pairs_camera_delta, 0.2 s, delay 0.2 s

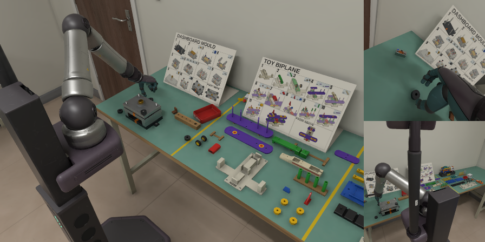R -180 -158 1621, 11 75 65, 68 -53 50, 42, tips 15 19 125, 24 75 126, 6 76 125, -10 40 66, -22 40 59. Base. Camera 941, -8 -77 -63

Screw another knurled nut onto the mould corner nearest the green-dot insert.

position x=+3 y=+30 z=+25 rotation rx=-0.1 ry=+0.0 rz=+0.0 grip=-12 thumb thumb_x=+0 thumb_y=+7 thumb_z=+0 index index_x=+0 index_y=-6 index_z=+0 middle middle_x=+0 middle_y=-5 middle_z=+0 ring ring_x=+0 ring_y=+0 ring_z=+0 little little_x=+0 little_y=+0 little_z=-1 | base forward=+0 left=+0 turn_left=+0.0
